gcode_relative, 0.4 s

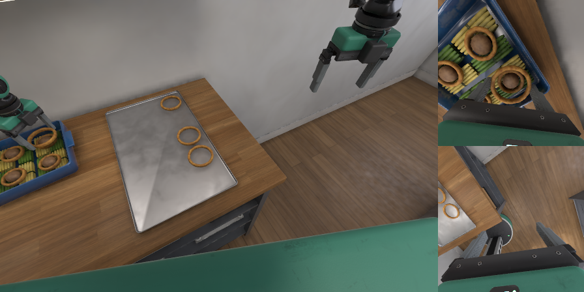R 489 -351 297, 0 0 -100, 0 -100 0, 110. L 651 542 57, 0 0 -100, 93 -36 0, 85. Base. Camera 128 -10 583, 60 -8 -80, -14 -99 0

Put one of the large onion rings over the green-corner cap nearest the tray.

T2 G91 G1 X-0.4 Y-0.2 Z-18.1 A0.0 B0.0 C0.0 S96.1
